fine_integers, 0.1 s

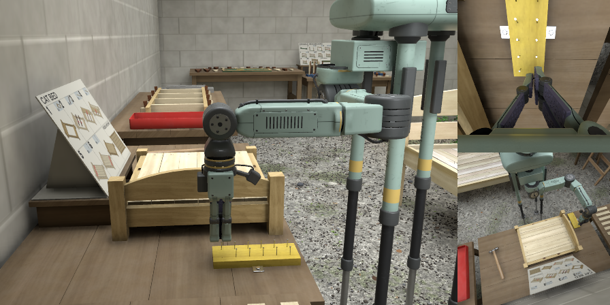R 599 393 72, 0 0 -100, 0 100 0, 2. Base. Camera 645 1261 489, -7 -96 -26, -100 8 -1
59898,39266,7243,9,31391,68,160,0,0,0

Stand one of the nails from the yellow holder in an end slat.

59340,38209,11954,18,31412,54,21,2,6,1
